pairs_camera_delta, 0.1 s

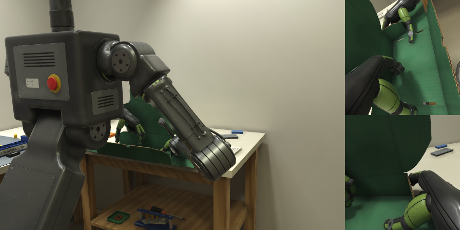R -25 143 1225, -54 48 69, 59 -37 72, 80, tips 23 -1 124, 23 94 125, 6 95 125, -10 40 67, -21 39 60. L -187 110 1267, -9 98 17, -99 -10 7, 79, tips 15 0 125, 24 -94 125, 6 -94 126, -10 -41 66, -21 -39 59. Base. Camera 1184, -3 -98 -18

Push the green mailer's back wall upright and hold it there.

R: position x=+0 y=+11 z=+1 rotation rx=+0.0 ry=+0.6 rz=-1.5 grip=-4 thumb thumb_x=-26 thumb_y=+1 thumb_z=-2 index index_x=+0 index_y=-5 index_z=+1 middle middle_x=+0 middle_y=+0 middle_z=+0 ring ring_x=-1 ring_y=+0 ring_z=+0 little little_x=+0 little_y=+0 little_z=+0 | L: position x=-11 y=-5 z=+2 rotation rx=-2.8 ry=-8.2 rz=+0.2 grip=-1 thumb thumb_x=+0 thumb_y=+0 thumb_z=+0 index index_x=+0 index_y=+0 index_z=+0 middle middle_x=+0 middle_y=+0 middle_z=+0 ring ring_x=+0 ring_y=+0 ring_z=+0 little little_x=+0 little_y=+0 little_z=+0
